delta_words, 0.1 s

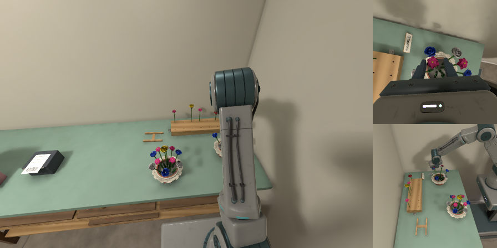R 270 567 592, 43 90 5, 36 -13 -92, 44. Base. Camera 736, 0 67 75, 100 0 0

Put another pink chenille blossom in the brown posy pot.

R left 1 up 8 away 2 B500500500
